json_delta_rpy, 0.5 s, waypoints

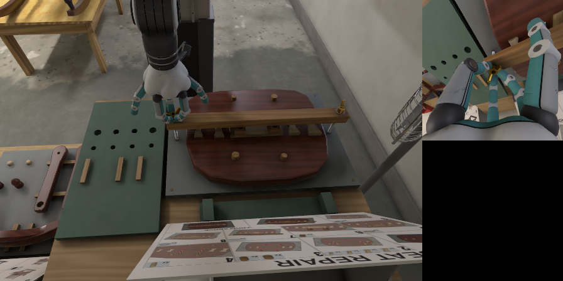R 502 4 963, 0 -1 -100, 98 17 0, 16, tips 0 -15 147, 90 -29 145, 11 13 146, -7 14 147, -89 -29 145. Base. Camera 958 70 1435, -61 4 -79, 6 100 1

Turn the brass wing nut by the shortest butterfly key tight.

{"arm": {"position": {"x": -0.2, "y": -0.4, "z": 0.8}, "grip": 0.26, "thumb": {"thumb_x": 0.0, "thumb_y": -12.9, "thumb_z": 0.2}, "index": {"index_x": 20.5, "index_y": -6.2, "index_z": -13.1}, "middle": {"middle_x": 5.5, "middle_y": 10.5, "middle_z": 0.3}, "ring": {"ring_x": -9.4, "ring_y": 9.5, "ring_z": -0.2}, "little": {"little_x": -21.6, "little_y": -7.2, "little_z": -14.4}}, "base": {"forward": -0.2, "left": -0.4, "turn_left": 0.0}}
